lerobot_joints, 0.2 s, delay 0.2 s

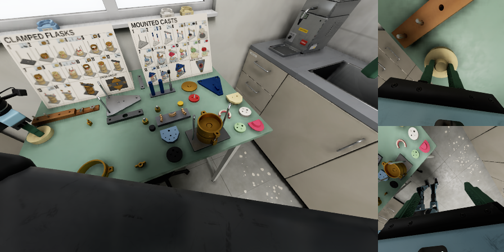R joints 11 136 35 105 137 -91 35, 395 -308 1233, 0 0 -100, 0 -100 0, 110. L joints 119 94 -104 85 -90 82 -23, 361 662 913, 0 1 -100, -25 -97 -1, 32. Torso joints 436. Base. Head 8 54. Camera 170 10 1338, 58 8 -81, 14 -99 0
{"right_j1.pos": 10.8, "right_j2.pos": 136.1, "right_j3.pos": 35.2, "right_j4.pos": 104.9, "right_j5.pos": 137.4, "right_j6.pos": -91.4, "right_j7.pos": 35.5, "right_grip.pos": 100, "left_j1.pos": 119.2, "left_j2.pos": 93.5, "left_j3.pos": -104.1, "left_j4.pos": 85.0, "left_j5.pos": -90.0, "left_j6.pos": 81.7, "left_j7.pos": -22.9, "left_grip.pos": 29, "t1.pos": 436.2, "forward.pos": 0.0, "left.pos": 0.0, "turn_left.pos": 0.0, "pan.pos": 8.1, "tilt.pos": 53.9}

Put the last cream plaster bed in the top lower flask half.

{"right_j1.pos": 10.8, "right_j2.pos": 136.1, "right_j3.pos": 35.2, "right_j4.pos": 104.9, "right_j5.pos": 137.4, "right_j6.pos": -91.4, "right_j7.pos": 35.4, "right_grip.pos": 100, "left_j1.pos": 121.4, "left_j2.pos": 94.3, "left_j3.pos": -97.1, "left_j4.pos": 93.6, "left_j5.pos": -90.9, "left_j6.pos": 91.0, "left_j7.pos": -15.2, "left_grip.pos": 22, "t1.pos": 436.3, "forward.pos": -0.1, "left.pos": 0.0, "turn_left.pos": 0.0, "pan.pos": 7.9, "tilt.pos": 53.9}
